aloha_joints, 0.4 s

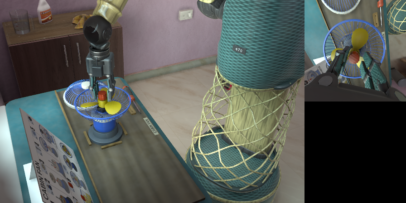R joints 144 -1 3 97 -2 -48 149, 778 -193 202, -1 -1 -100, -57 82 0, 41. Torso joints 556. Camera 1384 551 864, -61 -53 -59, -66 75 2
[2.517, -0.011, 0.045, 1.694, -0.030, -0.832, 2.604, 0.36, 0.556]

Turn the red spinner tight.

[2.491, 0.173, 0.224, 1.690, -0.361, -0.876, 1.903, 0.36, 0.556]
